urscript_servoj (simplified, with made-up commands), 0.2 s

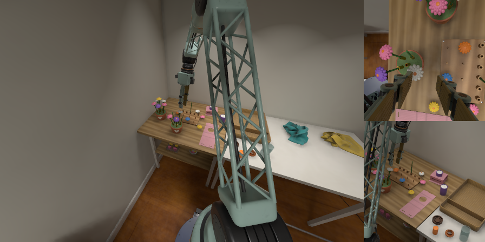R joints 20 39 89 9 61 -60, 788 -228 222, -9 18 -98, 56 -80 -20, 56. Torso joints 101. Base. Head -28 40. Camera 55 170 740, 68 -36 -64, -47 -88 0
servoj([0.3521, 0.6769, 1.5569, 0.1591, 1.0651, -1.0456])
rq_move(175)
set_torso([0.101])
set_base([0.000, 0.000, 0.0000])
set_head([-0.4882, 0.6968])

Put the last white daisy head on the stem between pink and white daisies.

servoj([0.3874, 0.7132, 1.4693, 0.1183, 1.0897, -1.1695])
set_base([0.000, 0.000, 0.0001])
